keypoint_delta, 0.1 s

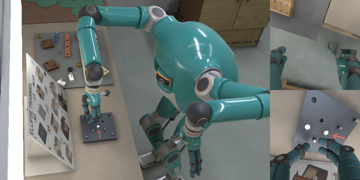R -73 1295 1022, -4 97 -23, 58 -17 -80, 19, tips 0 -21 146, 12 16 147, -12 15 146. L 274 1101 729, 0 100 0, -46 0 89, 126, tips 0 75 145, 12 -74 147, -12 -74 147. Base. Camera 1339, 7 73 68, 100 -9 0

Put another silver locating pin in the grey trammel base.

R497477517503498496498500503t500503500i500500500m500500500 L500500500 B500500500
